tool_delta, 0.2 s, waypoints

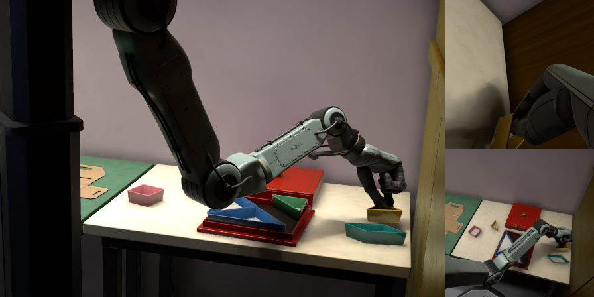R 420 555 1597, 33 89 -31, 80 -10 59, 0, tips 19 46 148, 22 62 150, 8 53 79, -13 49 71. Base. Camera 609, 1 26 97, 100 -4 0

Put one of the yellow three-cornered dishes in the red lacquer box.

R493494476498500496500t501511496i502489496m500500498r500501497
